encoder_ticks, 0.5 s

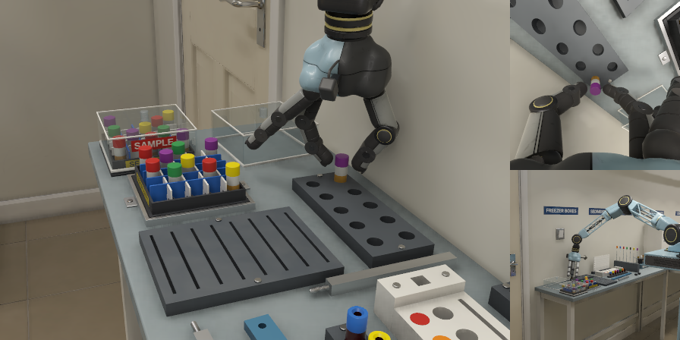R joints 18 64 40 83 -47 43 -96, 856 113 59, 10 10 -99, -67 74 0, 27, tips 0 -26 176, 30 125 156, 0 25 178, -30 123 159. Torso joints 591. Camera 439 -536 370, 36 84 -41, 92 -39 1
2254,2777,2508,2992,1512,2542,958,27,0,-26,176,30,125,156,0,25,178,-30,123,159,591

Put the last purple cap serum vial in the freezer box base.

2254,2777,2508,2992,1512,2542,959,12,0,-20,176,30,125,157,0,16,178,-30,125,157,591
